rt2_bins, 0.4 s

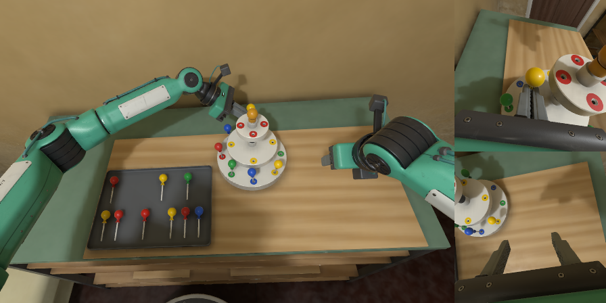R 612 -277 243, 41 15 -90, 33 -94 0, 70. L 756 -11 154, 10 -81 -58, -98 -17 8, 2. Base. Camera 246 -153 763, 51 22 -83, 31 -95 -7

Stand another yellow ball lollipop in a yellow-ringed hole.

0 128 128 128 128 128 128 92 127 129 123 126 127 128 255 128 128 128
